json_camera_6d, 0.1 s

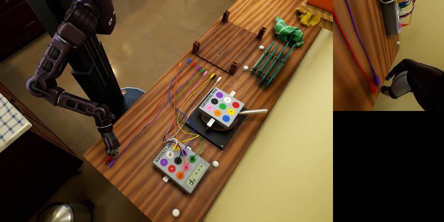R -262 196 902, -37 81 46, 80 53 -29, 8, tips 13 24 104, 13 54 105, 5 37 63, -8 34 55, -18 32 50. Base. Camera 942, -2 -46 -89
{"arm": {"position": [-0.262, 0.196, 0.902], "rotation": [0.481, -0.262, 0.836, 0.796, 0.530, -0.292], "gripper": 0.008, "thumb": [0.013, 0.024, 0.104], "index": [0.013, 0.054, 0.105], "middle": [0.005, 0.037, 0.063], "ring": [-0.008, 0.034, 0.055], "little": [-0.018, 0.032, 0.050]}, "base": [0.000, 0.000, 0.000]}

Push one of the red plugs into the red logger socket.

{"arm": {"position": [-0.278, 0.203, 0.908], "rotation": [0.469, -0.257, 0.845, 0.801, 0.526, -0.285], "gripper": 0.008, "thumb": [0.013, 0.024, 0.105], "index": [0.013, 0.054, 0.105], "middle": [0.005, 0.036, 0.063], "ring": [-0.008, 0.035, 0.055], "little": [-0.018, 0.032, 0.050]}, "base": [0.000, 0.000, 0.000]}
